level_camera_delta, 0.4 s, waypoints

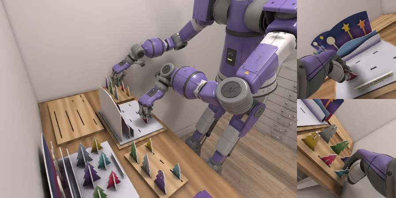R -180 481 1016, -24 95 22, -83 -8 -55, 13, tips 15 33 124, 24 60 125, 6 61 125, -10 41 66. L -2 482 654, -7 100 -3, 80 8 60, 0, tips 15 -39 124, 24 -51 126, 6 -53 125, -10 -42 56. Base. Camera 1337, 1 52 86, 100 -3 0

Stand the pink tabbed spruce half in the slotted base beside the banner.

R500500500500500500499t500500500r500500500 L501506499500500500500t502484494i497508497m499507497r500500500 B500500500
